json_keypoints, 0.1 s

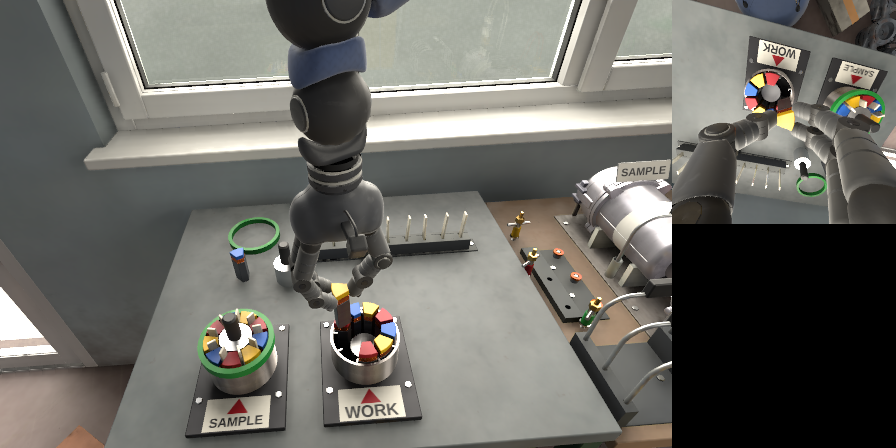R 599 -76 178, 0 -1 -100, 33 95 -1, 16, tips 0 -19 176, 15 20 178, -15 19 178. Base. Camera 281 110 593, 67 -39 -63, -52 -85 -4
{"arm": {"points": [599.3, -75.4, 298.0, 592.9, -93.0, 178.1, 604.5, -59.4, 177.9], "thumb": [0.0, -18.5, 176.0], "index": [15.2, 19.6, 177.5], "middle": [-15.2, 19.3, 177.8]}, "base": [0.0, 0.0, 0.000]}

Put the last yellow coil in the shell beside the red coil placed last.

{"arm": {"points": [595.6, -70.7, 285.8, 592.5, -80.7, 165.8, 599.0, -60.8, 165.8], "thumb": [0.0, -5.9, 170.9], "index": [15.2, 8.9, 174.0], "middle": [-15.2, 8.9, 174.5]}, "base": [0.0, 0.1, 0.000]}
